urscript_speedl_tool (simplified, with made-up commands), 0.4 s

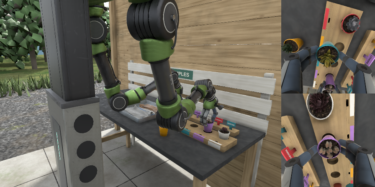R 393 430 984, 0 100 0, -86 0 -52, 49, tips 0 -32 145, 12 34 147, -12 34 147. L 225 387 1117, 1 100 1, 72 -1 69, 49, tips 0 33 145, 12 -32 146, -12 -33 146. Base. Camera 1320, 0 25 97, 100 1 0

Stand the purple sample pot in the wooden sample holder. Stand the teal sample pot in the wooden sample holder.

right: speedl(in_tool([-0.001, 0.000, 0.021, 0.00, 0.00, 0.00]), a=5)
right: rq_move(186)
right: set_thumb([0.000, 0.000, 0.000])
right: set_index([0.000, 0.000, 0.000])
right: set_middle([0.000, 0.000, 0.000])
left: speedl(in_tool([0.000, 0.000, 0.000, 0.00, 0.00, 0.00]), a=5)
left: rq_move(187)
left: set_thumb([0.000, 0.000, 0.000])
left: set_index([0.000, 0.000, 0.000])
left: set_middle([0.000, 0.000, 0.000])
set_base([0.000, 0.000, 0.000])
